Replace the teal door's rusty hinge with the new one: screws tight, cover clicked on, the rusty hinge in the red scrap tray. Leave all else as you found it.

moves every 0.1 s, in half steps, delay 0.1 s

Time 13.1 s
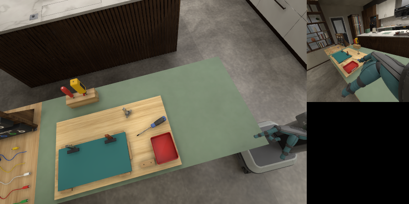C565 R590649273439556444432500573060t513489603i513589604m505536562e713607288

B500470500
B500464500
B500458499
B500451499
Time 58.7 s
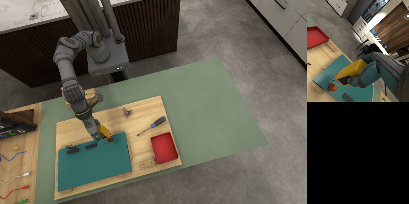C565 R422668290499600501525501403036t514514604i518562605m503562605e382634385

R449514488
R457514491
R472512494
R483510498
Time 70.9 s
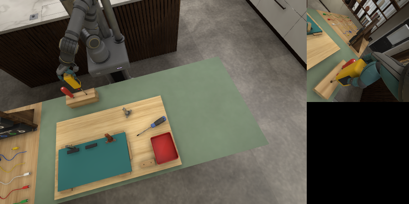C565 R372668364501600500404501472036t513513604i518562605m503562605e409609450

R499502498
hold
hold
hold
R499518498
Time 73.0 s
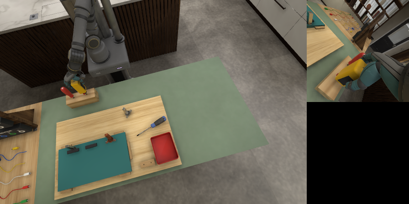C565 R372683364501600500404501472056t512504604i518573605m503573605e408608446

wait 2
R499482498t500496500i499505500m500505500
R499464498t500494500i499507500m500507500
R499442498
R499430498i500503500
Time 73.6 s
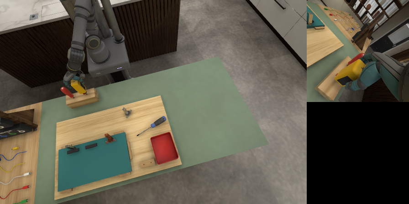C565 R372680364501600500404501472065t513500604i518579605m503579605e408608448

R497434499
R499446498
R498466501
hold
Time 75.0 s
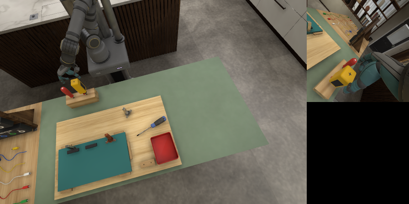C565 R372669364501600500404501472060t512492604i515587604m504544583e409609450

hold
Rm500499496
hold
hold
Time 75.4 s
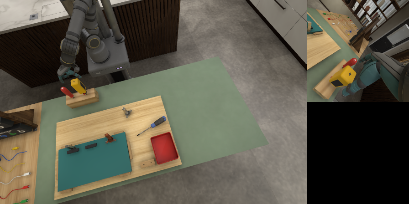C565 R372669364501600500404501472060t512490603i513589604m505537563e409609450

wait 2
R503498476499496494500
R510496450495492487500t500507501i499492501
R522498412492488477500t500513501i499486501
R532502384490486469500t500516501i500484501
R547514369488488464500t500513500i500487500
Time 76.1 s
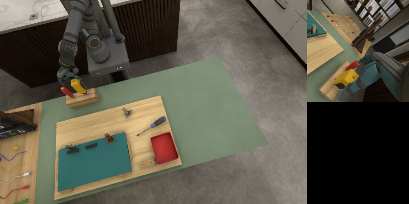C565 R374669357508600499405507468046t513499604i512578605m505537563e401605443

R557524364485492463500t500506500i500493500
R571534368483498468500i500499500
R579544371479504477500t501510500i501492500m500500499
R589552377477508487500t500502500i500498500
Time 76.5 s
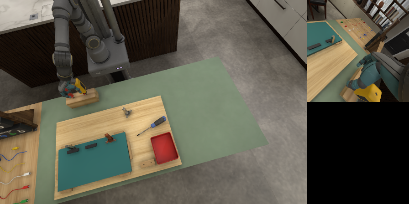C565 R385673334527596492410522463031t513509604i513568605m505537563e378606425

R594560383473512496500t500505500i500494500
R602566388470516502500t500499500i500502500e499564374
R603568392466518509500m500500501e529568379
R604568396463518515500e553574386
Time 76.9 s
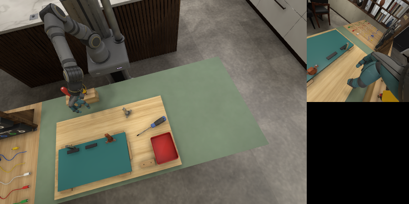C565 R398681318527594479408519467026t513512605i513565605m505537562e375615405

R601566404460518519500e573574398
R587560420462514518500e575570420
R569554441467512515500
R543546462476508510500
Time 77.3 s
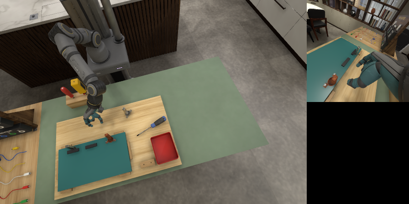C565 R412691303517590460404506473028t513511604i513567605m505537563e385626391

R526540480
R511528490
R504516495496500502500
hold
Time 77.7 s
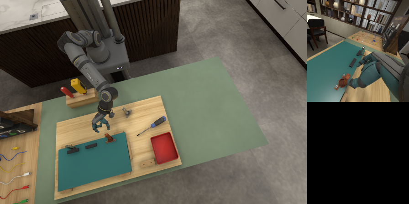C565 R416696300513587452403501475028t513511604i513567605m505537563e389630388

hold
hold
R500516496t500503500i500498500
R500532491t500505500i500495500
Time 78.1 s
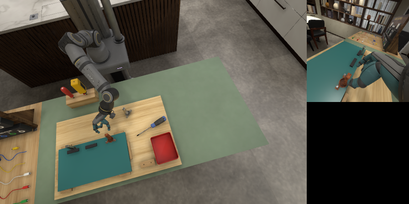C565 R416697299512587452403500475028t513511604i513567605m505537563e389630388

R500546487t500505500
R501550484t500502500i500498500
R501542484t500506499i500495499m500500498
R502532486t500501500i500499500m500500499
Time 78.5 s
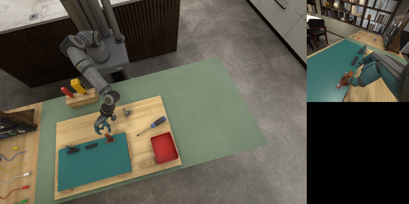C565 R416703297512587452403500475021t513516605i513563605m505537563e391635385

R502520490t500505499i500495499
Rt500499501i500501501m500500501
R499504498t500499500
Rt500501501i500500501
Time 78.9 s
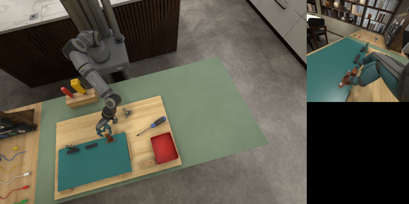C565 R417707296512587452403500475017t513519604i513561605m505536562e391637384

Rt500505500i500495500
hold
Rt500506500i500494500
Rt500505500i500495500
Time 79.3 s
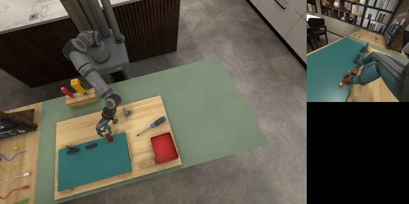C565 R417707296512587452403500475012t513522605i513557605m505536562e391637384

Rt500504500i500495500
Rt500500499i500494500
Rt500499500i500494500
Rt500506499i500496499
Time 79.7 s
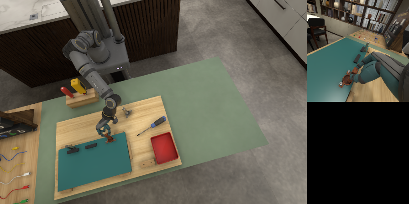C565 R417707296512587452403500475008t513524605i513552606m505537562e391636384

Rt501512497i501493497m500500498
Rt502516495i502490495m500500497
R500498500t501514496
R500494500i502488496m500500497
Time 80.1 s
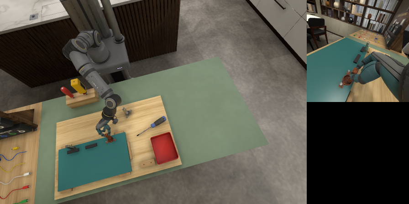C565 R417707296512587452403500475005t513526604i513552605m505537560e391637384

Rm500500497
R498492501
R498492501i502487496m500500497
R498492501
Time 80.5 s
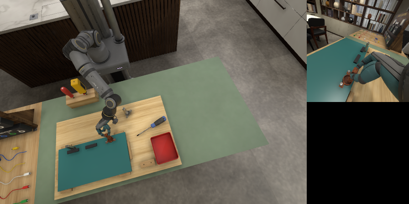C565 R417706296512587452403500475005t513527604i513552605m505537557e391636384

R498492501
Rm500500498
R499494498
R499494498
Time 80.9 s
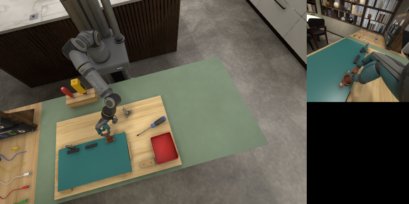C565 R417705296512587452403500475005t513526604i513552605m505537555e391636384

R500492500m500501498
hold
R498492501
R498492501
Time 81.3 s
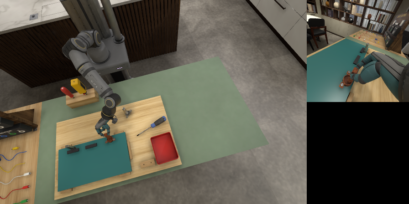C565 R417705296512587452403500475006t513526604i513552605m505538553e391635384

R497490499
R498486501
R500482500
R500478500
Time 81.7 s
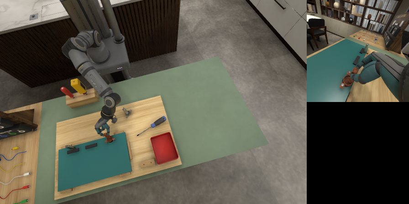C565 R417703296512587452403500475006t513526604i513552605m505538553e391635385

R500476500
R497478499
R497482499
hold
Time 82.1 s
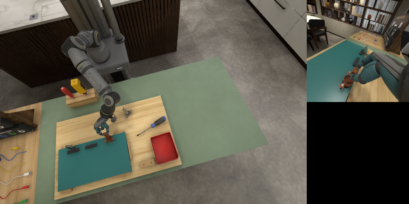C565 R417700296512587452403500475006t513526604i513552605m505538553e391633386

hold
hold
hold
R498490517500498500500e486486507
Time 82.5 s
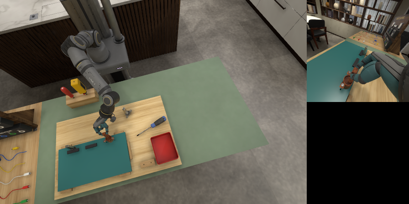C565 R417699296512587452403500475006t513526604i513552605m505538553e391633386

R499484537500494500500t502513496
R498482569502488499500
R496488597506482499500
R497494615508480498500
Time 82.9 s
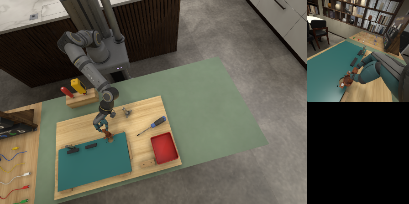C565 R417697304515587453404500470006t513526604i513552605m505538553e387626391

R496500617509480500500
R497510598507484501500
R497524572505488502500
R497536542504492500500e493494508
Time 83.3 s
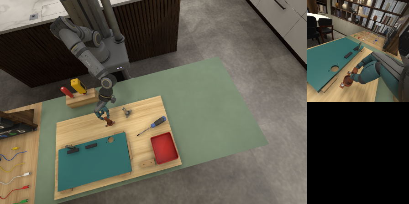C565 R416698320519588457408501461006t513526604i513552605m505538553e385617401

R499542519
R498532505
R498520501
hold
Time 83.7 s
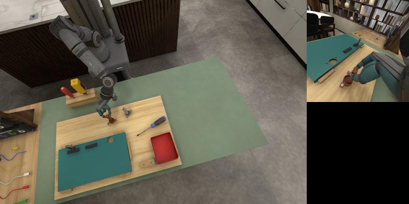C565 R416703322520589459408502460006t513526604i513552605m505538553e384618399

R498502501
hold
hold
R502512499499500503500
R503524501498500505500
